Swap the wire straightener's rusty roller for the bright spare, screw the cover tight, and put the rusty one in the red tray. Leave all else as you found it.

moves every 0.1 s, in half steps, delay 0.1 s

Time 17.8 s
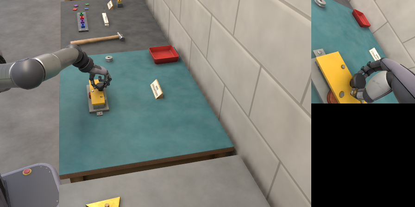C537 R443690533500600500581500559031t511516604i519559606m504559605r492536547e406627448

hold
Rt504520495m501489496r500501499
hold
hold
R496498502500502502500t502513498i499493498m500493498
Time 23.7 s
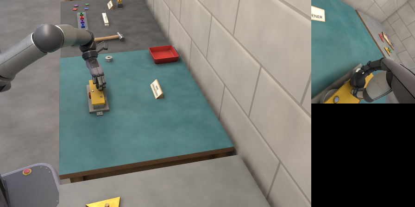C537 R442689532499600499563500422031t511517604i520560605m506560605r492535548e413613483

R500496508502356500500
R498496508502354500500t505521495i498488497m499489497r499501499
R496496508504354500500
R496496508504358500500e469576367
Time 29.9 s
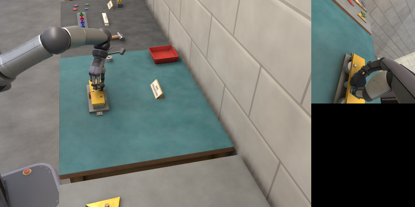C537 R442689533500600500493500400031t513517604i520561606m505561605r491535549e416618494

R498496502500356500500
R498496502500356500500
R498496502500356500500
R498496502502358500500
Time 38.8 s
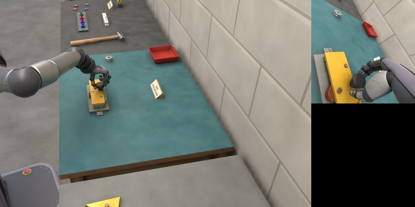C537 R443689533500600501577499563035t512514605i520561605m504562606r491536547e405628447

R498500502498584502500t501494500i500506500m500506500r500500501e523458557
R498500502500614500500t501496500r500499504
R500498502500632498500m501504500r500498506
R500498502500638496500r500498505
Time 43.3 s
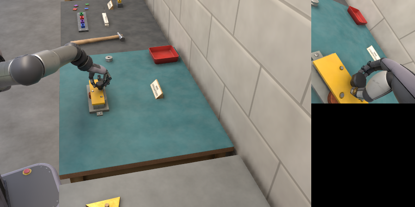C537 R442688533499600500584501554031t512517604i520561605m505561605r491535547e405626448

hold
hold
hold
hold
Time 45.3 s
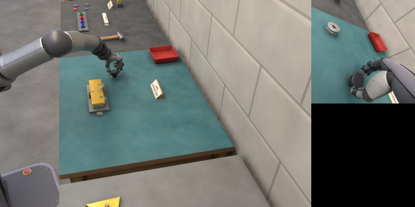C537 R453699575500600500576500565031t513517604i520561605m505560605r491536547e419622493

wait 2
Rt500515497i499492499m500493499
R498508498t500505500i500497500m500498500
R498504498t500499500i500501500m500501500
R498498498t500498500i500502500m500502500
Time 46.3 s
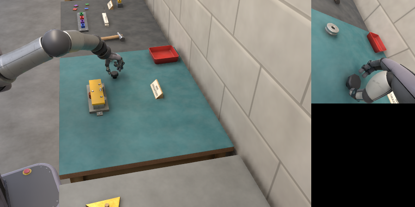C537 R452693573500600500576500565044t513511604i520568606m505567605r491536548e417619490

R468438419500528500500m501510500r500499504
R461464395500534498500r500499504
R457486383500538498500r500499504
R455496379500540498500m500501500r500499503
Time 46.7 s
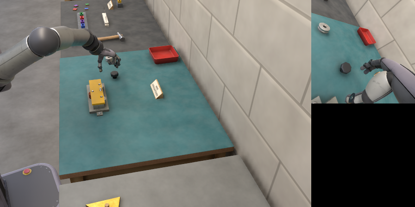C537 R447685557501600501587499550063t513501604i520577605m505577605r491534554e411613476

R455500379500542500500
R455502385500540500500e465514403
R464510407500532500500
R474520435498522500500
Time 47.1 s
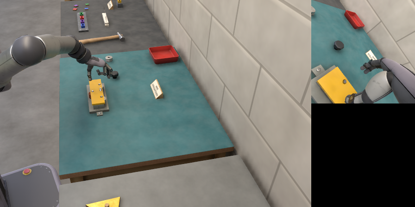C537 R439685537502600501596498529064t513501604i520577605m505578605r491534555e405614460

R487518466498512500500
hold
hold
R498500500
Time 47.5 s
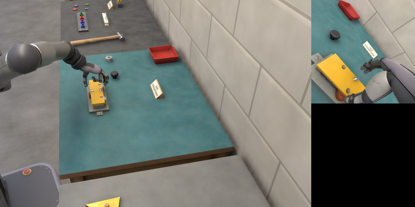C537 R438687533502600501597498524064t513501604i520577605m505578605r491534555e404615457

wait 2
R500520500
R500538500
R500544500
R498538500
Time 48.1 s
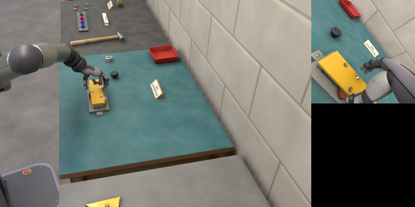C537 R438692532502600500597498524064t513501604i520577605m505578605r491534555e406617458

R498524500
hold
hold
hold
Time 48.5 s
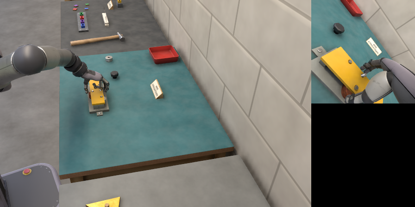C537 R438695532502600501597498524064t513501604i520577605m505578605r491534555e407618459

hold
Rt500507500i500495500m500495500
hold
Rt500507500i500495500m500495500
Rt500506500i500495500m500495500
Rt500505500i500495500m500495500
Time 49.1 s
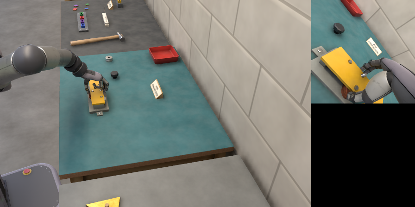C537 R438695532502600500597498524052t513508604i520572605m505572605r491534555e407618459

Rt499500500i499500500m500495500
Rt500505500i499498500m500499500
Rt500512499i499495500m500496499r500500498
Rt501519498i500492499m500493498
Ri500492499m500492498r500500498
R500488502t501519497i500491499m500491498r500500498
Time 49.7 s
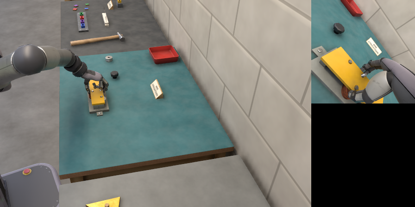C537 R438695532502600500597498524047t513510604i520570605m505570605r491534553e407618459

R500470502r500500498
R502448502r500500498
R508432504r500500498
R532438511
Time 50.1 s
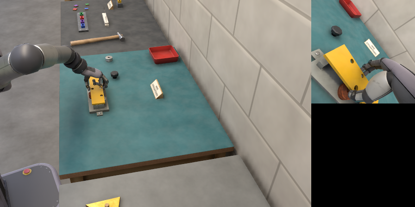C537 R439689532502600501597498524047t513510604i520570605m506570605r491534551e405616457

R569458522r500501498
R601480531
R617494533
R615512533r500501498
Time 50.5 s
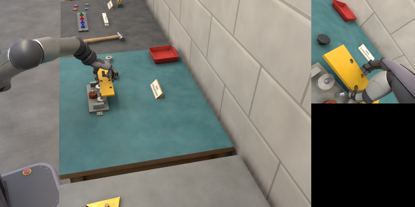C537 R453684536501600500597499524047t513510604i520570605m506570605r491535549e407614463

R605534531
R579562524e545536551
R546588513
R518592504
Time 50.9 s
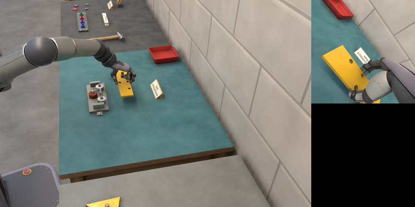C537 R468693541501600500597499524047t513510604i520570605m506570605r491536547e414619472

R502576500
R498548500
R496524502
hold
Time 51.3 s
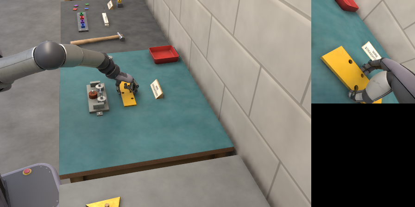C537 R469703541502600500597498524047t512510604i520570605m506570605r491536547e417623475

Rt502519498r500501500
R498502500
hold
Rt502514498i499493499m499493499
Rt501505500i500498500m500498500
R498500500t500499500i500501500m500501500
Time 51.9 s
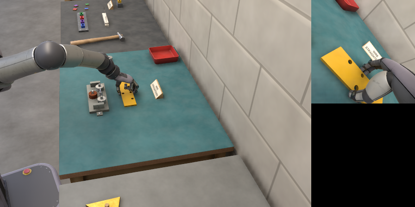C537 R469703541501600500597499524047t512510605i520570605m505570605r491537547e417623475

R498496500t500498500i500502500m500502500
R498490500t500496500i500503500m500503500
R496468500t500495500i500504500m500504500
R494444500500504498500t500494500i500504500m500504500r500498503
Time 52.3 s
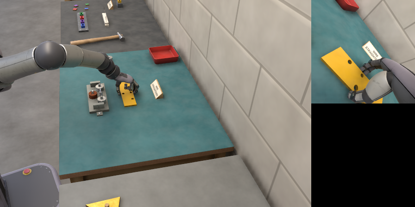C537 R469703541501600500597499524053t512507605i520573605m505573605r491537547e417622475

R484420498504516498500t500496500i500502500m500502500r500499504
R470412493506532496500r500499504
R456428489510550494500r500499505
R446454487512564492500
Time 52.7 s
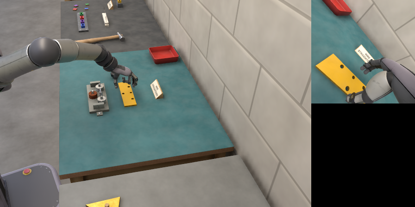C537 R466690540503600503599497512061t512503605i520576605m506576605r491535551e412616472

R440478486514570492500r500499503
R440490484514572492500e491480522
R438496484516574490500r500500501
R438498484516574490500
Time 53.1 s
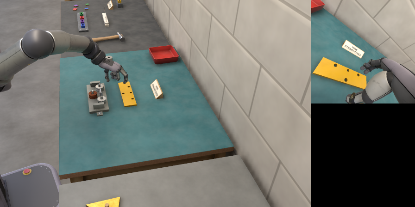C537 R457686537510599509595493471061t512503605i520576605m506576605r491534555e410611475

R438498486516574490500
R438498486514572492500
R438500486514572492500
R436500486514574492500
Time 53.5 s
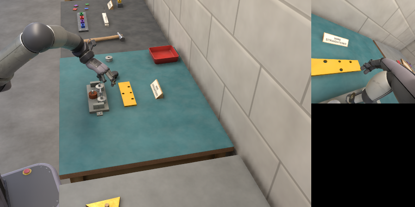C537 R447686535520597512573493433061t512503605i520576605m506576605r491534555e409608481

R438500486516574492500
R440502486514570492500
R452514489512556494500
R466524493508540496500
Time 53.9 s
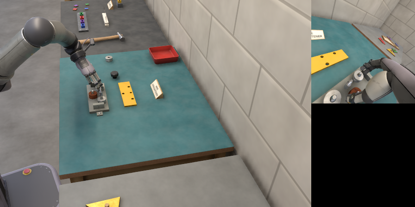C537 R437686532529595510539498408061t512503605i520576605m506576605r491534555e409607487

R482522498504522498500
hold
hold
R498500500
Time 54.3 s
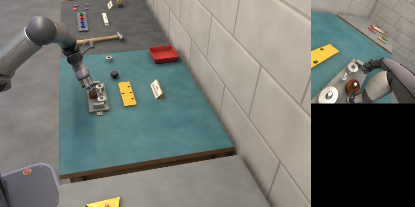C537 R434689531532594508526500403061t512503605i520576605m506576605r491534555e410608489

hold
hold
R498514502t500505500i499494500m500495500
R498528502
R498538502i500495500m500495500
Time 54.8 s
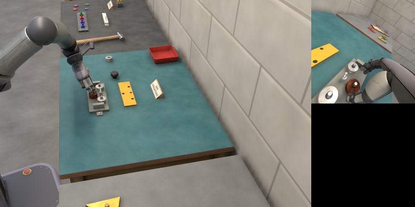C537 R434692531532595508526500403054t513506605i520572605m505572605r491534555e410609490

R498538502t501500500i500499500m500499500
R498536502t500508500i500496500m500496500r500500499
R498532500t500503500i500499500m500498500r500500501
R498522500t500507500i500496500m500496500r500500499
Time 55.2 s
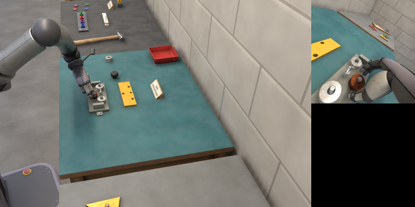C537 R434698531532595508526500403045t513511605i520568605m505569605r491534555e413612493

Rt500499500i500501500m500501500r500500501
Rt500498500m500501500
hold
hold
hold
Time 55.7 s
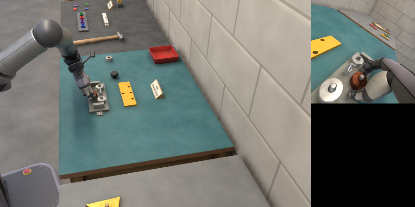C537 R434700531531595509526500403047t513510605i520569605m505569605r491534556e413613493

Rt500505500i500495500m500495500
hold
Rt500505500i500495500m500495500
Rt500504500i500495500m500495500
Rt500504500i500495500m500495500
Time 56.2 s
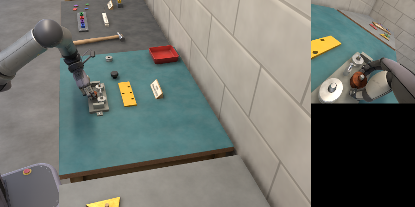C537 R434700531531595509526500403035t513515605i520563605m505563605r491534556e413613493

Rt500504500i500495500m500495500
Rt500505500i500501500m500500499
Rt500505499i500498499m500498499r500500499
Rt501513497i499493499m500494498r500500497
Rt502519495i499488498m499489497
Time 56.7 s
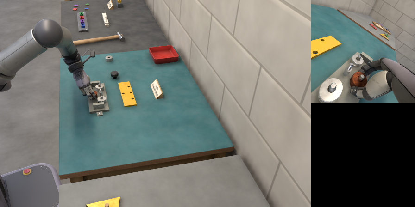C537 R434700531531595509526500403030t513519605i520562605m505561605r491534555e413613493

R498496502t502520494m499489496
R498492502t501513497i499492498m500493498r500500498
R498480502r500500498
R498462502r500500498
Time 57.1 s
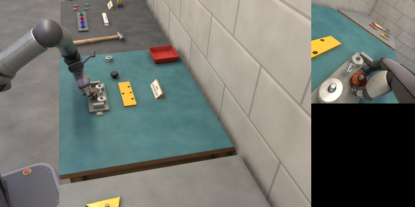C537 R434699531531595508526500403029t513519605i520561605m505560605r491534552e413612493

R498444504t501515496i499491498m500492498r500500498
R498430504t501513496i499492498m500493498r500500498
R497434528t502514496r500501498
R498452568500498500500t502517496i499491498m500491497r500501498
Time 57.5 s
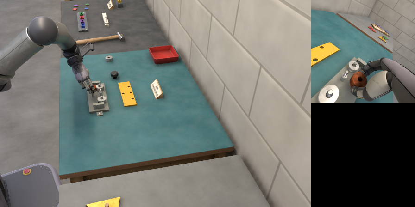C537 R434689532531595509526500403029t512518604i520560605m505560605r491534549e409608490

R497474606500496500500t502514497i499493499m500493498r500501498
R497490628500494500500t502516496i499492498
R496496634500494500500t502518495i499491498m499492497r500501499
R494498634500494498500t502520495i499489498m499490497
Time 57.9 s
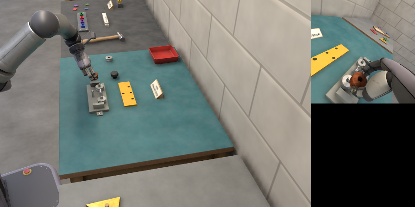C537 R434685552531595509528500404029t513519604i520560605m505560605r491536547e408609506

R495504632500492498500
R495514628m500491497
R495540604502494500500t502520494
R496574568
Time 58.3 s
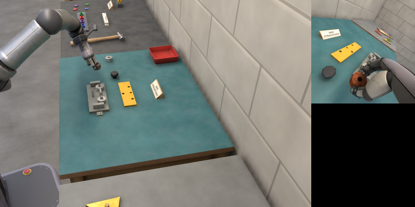C537 R433688573531595510532499405029t513519604i520560605m505560605r491536547e405617524

R499588532
R500578510
R498550500
R498524498
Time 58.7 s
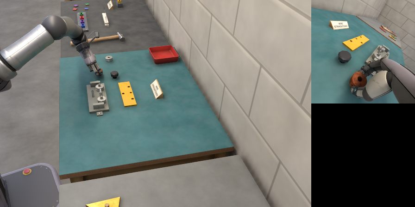C537 R433702578531595511532500405029t513519604i520560606m505560605r491536547e406625531

hold
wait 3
Rt501515496i499492498m500493498
Rt500505499i500497499m500498499
R498494500t500499500i500501500m500501500
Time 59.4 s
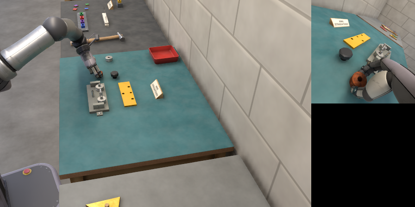C537 R433703577531594511533500405029t513518604i520560605m505560605r491536547e406626531

R498486500t500498500i500503500m500502500
R500464502500498500500t500498500i500504500m500503500
R502442510500494500500t500497500i500504500m500504500
R507432540500480498500t500493500i500507500m500507500r500499504
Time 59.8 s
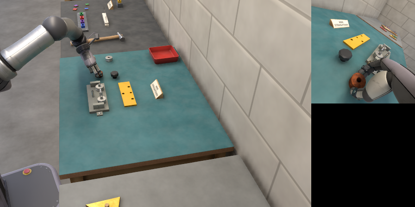C537 R433699578531595511533500406035t513516604i520564605m505563605r491536547e406623530

R514436576500462498500t500494500i500505500r500498505
R519458607502446498500r500498506
R523478623502438498500r500499504
R523494629502434496500r500500503
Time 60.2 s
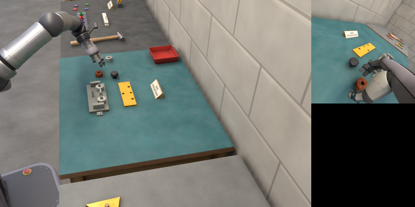C537 R436690591528594518554500416047t513510604i520569605m505569605r491534553e402624535

R523502627502436496500
R517518600502448496500
R512530566502466498500
R505528532502482498500
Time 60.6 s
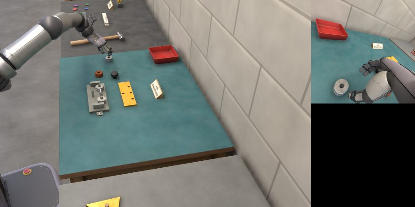C537 R439691611521594527579500439047t513509604i520569605m505569605r491534555e398632542

R502516512
hold
hold
hold
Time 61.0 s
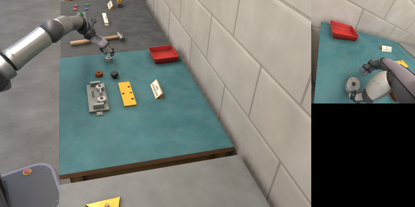C537 R440694614520593529582500443047t513509604i520569605m505569605r491534555e398634543

hold
hold
hold
R500498498
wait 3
R502520502500492500500
R506538506500486500500
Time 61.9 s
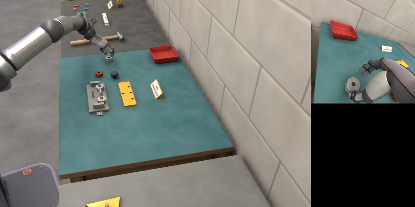C537 R440695614520593529583500444047t513509604i520569605m505569605r491534555e399634543

R506548506500486500500
R504542504
R500526500
hold
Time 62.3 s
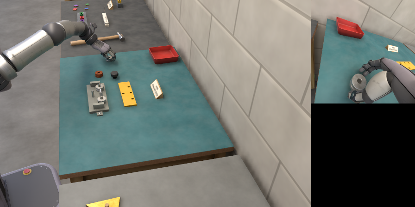C537 R441702615518593531586500449047t513509604i520569605m505569605r491534555e400637543

hold
hold
Rt500505500i500496500m500496500
Ri500495500m500495500
Rt500505500i500495500m500495500
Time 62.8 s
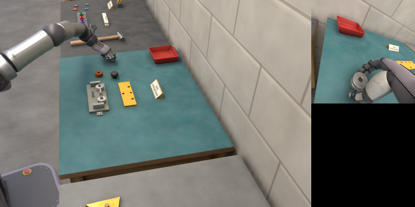C537 R441703615518593531586500449041t513512604i520566605m505566605r491534555e400638543

Rt500504500i500495500m500495500
Rt500504500i500495500m500495500
Rt500504500i500495500m500495500
Rt500504500i500495500m500501500
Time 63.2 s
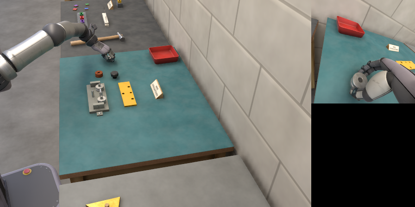C537 R441703615518593531586500449032t513516604i520560605m505561605r491534555e400638543

Rt500499500
Rt500507499i499496499m500496499
Rt501515497i498493498m500491498r500500497
R498498500t501513498i499495499m500493499
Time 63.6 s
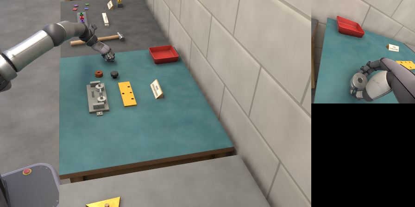C537 R441703615518593531586500449030t512517604i520559605m505560605r491534554e400638543

R498494500t501514497i499494498m500494498
R498488500t501515496r500500498
R500466500i499493498r500500498
R498444496m500493498r500500498
